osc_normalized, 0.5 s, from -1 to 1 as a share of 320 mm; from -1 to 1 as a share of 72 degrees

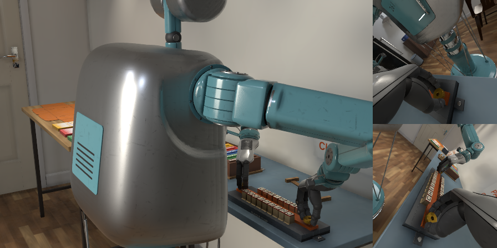R 396 -143 47, 1 2 -100, 23 97 2, 23, tips 15 28 124, 24 65 126, 6 66 125. L 398 148 48, -2 -2 -100, 63 77 -3, 22, tips 15 -28 124, 24 -65 125, 6 -65 125. Base. Camera -433 -982 589, 47 85 -24, 87 -49 -3

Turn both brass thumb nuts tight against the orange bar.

[0.000, 0.000, -0.002, -0.005, -0.001, -0.571, 0.83, 0.000, 0.000, 0.000, 0.000, 0.000, 0.000, 0.000, 0.000, 0.000, 0.001, 0.002, 0.000, -0.001, -0.004, -0.524, 0.85, -0.004, -0.001, 0.000, 0.000, 0.000, 0.000, 0.000, 0.000, 0.000, 0.000, 0.000, 0.000]
